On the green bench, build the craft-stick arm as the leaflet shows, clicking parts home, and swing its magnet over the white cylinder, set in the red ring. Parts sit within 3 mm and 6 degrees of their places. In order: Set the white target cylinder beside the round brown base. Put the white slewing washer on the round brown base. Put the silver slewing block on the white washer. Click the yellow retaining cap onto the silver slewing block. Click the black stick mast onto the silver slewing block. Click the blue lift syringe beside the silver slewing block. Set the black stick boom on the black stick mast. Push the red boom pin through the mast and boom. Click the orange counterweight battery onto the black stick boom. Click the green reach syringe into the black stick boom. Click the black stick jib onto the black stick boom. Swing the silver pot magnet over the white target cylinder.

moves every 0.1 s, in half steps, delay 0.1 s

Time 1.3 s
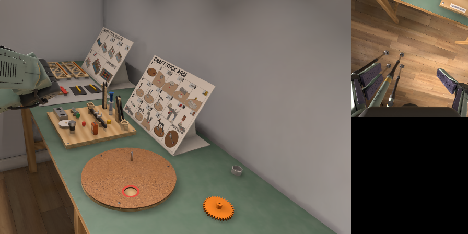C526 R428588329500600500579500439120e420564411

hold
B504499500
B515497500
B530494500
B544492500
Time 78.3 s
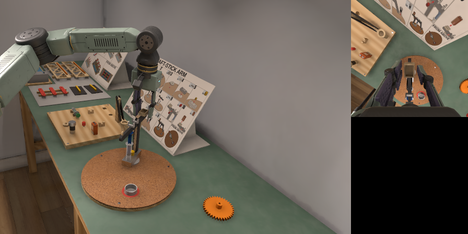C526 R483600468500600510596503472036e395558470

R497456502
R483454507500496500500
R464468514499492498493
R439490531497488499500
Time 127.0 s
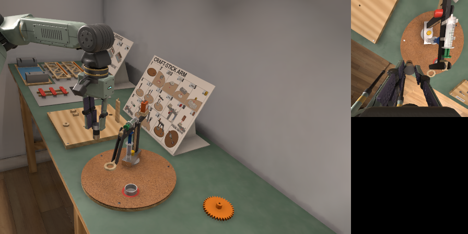C526 R453598431500600501594500466025e368550465

R562498416499504498500e614508513
R551514432e595510506
R536530452e564510503
R518542476
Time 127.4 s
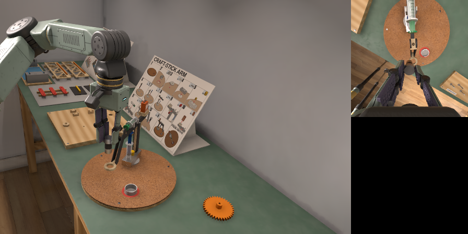C526 R465599415500600501593500464025e392550468

R504536492
R502518499
hold
hold
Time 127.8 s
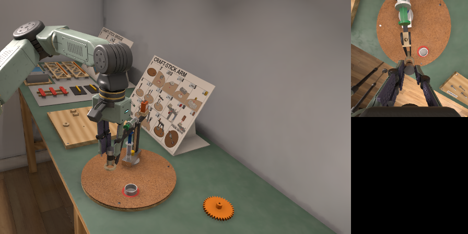C526 R467604413501600500593499464025e396552468

R500508500
R500516500
R500520500
R500516500
R500510500
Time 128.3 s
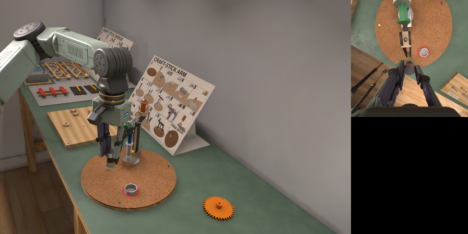C526 R467607413501600500593499464025e396553469

hold
hold
hold
R500516500
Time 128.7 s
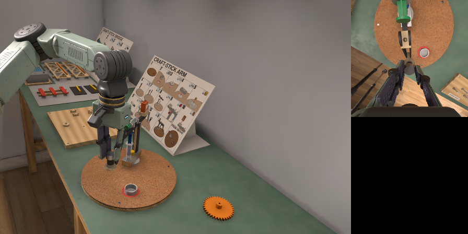C526 R467608413501600500593499464025e396554469

R500532500
R500534500
R500526500
R500514500
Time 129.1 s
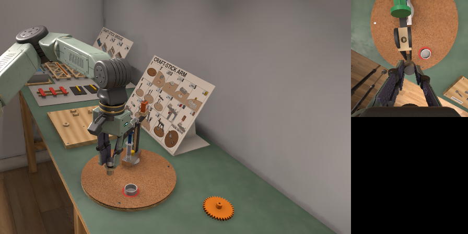C526 R467614413501600500593499464025e396556470

hold
R500500500
hold
R502500499500498500500
R515500497500490500500
R530500494500478500500
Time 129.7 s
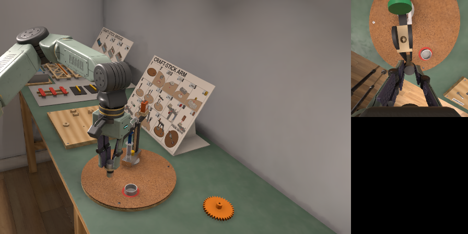C526 R467615413501600500593499464025e396557470

R542500494500470500500e545510496
R549498494500464500500e551518497
R553500496500460500500e548504492
R550500500502462499500
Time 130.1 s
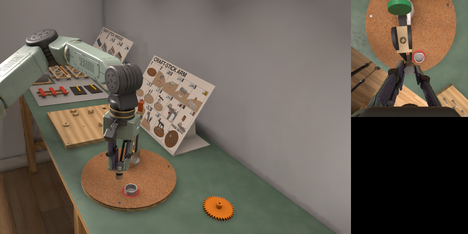C526 R475615412500600500599500484025e405558469

R543500503502466499500
R532498505499474498500
R518498502499486498500
hold
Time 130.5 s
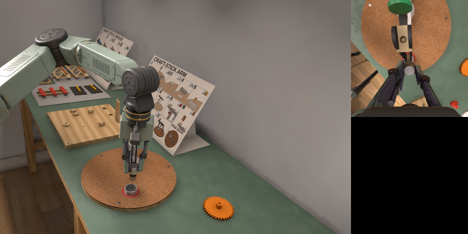C526 R484615412500600500600500509025e412555466

R500500500
hold
hold
R496500501500504500500
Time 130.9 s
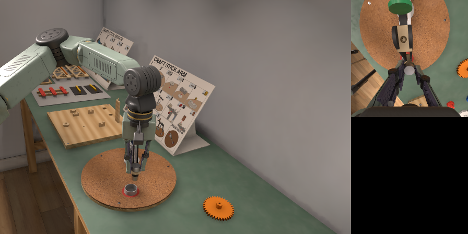C526 R485615412501600500599499510025e412555466

R492502498500506500500
R489502498500508500500
R491500497500508500500
R494500499
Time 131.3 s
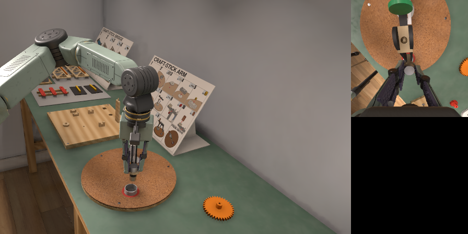C526 R483616412501600500600499506025e411556467

hold
hold
hold
R500500500500500500515
R500500500500500500508
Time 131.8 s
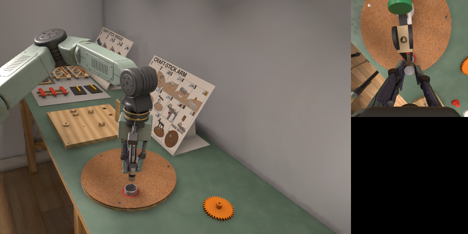C526 R483616412501600500600499505025e411556467

hold
hold
R500486500
R500460500
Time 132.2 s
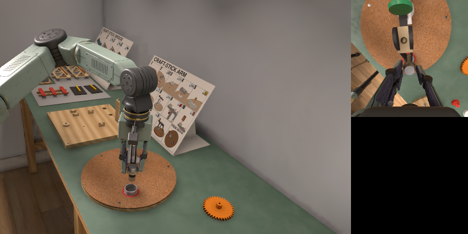C526 R483615412501600500600499505033e411556467

R500436500
R500420500
R500422500
R499430498e503480491
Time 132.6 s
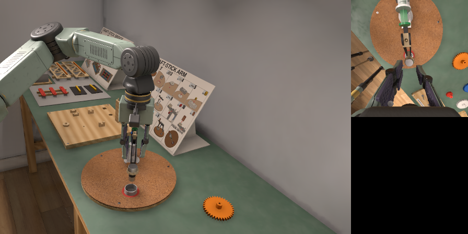C526 R483601412501600500600499505033e410551465

R499454498e507496496
R500480500e504502499
Re503504501
R500500500
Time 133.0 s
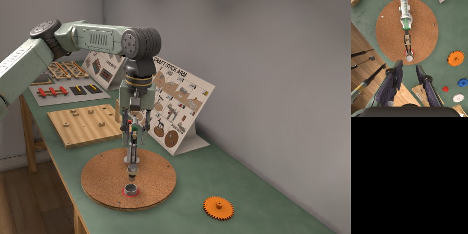C526 R482593412501600500600499505033e410549464

R500500500
hold
hold
hold
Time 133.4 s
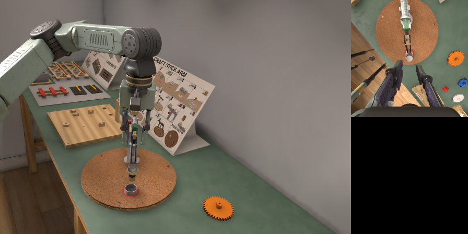C526 R482593412501600500600499505033e411549464

hold
hold
hold
hold
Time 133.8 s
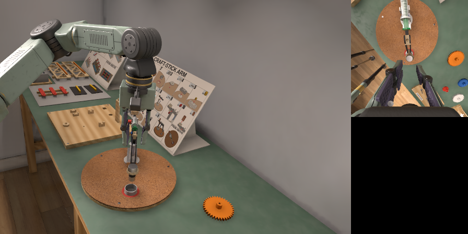C526 R482593412501600500600499505033e411549464

done
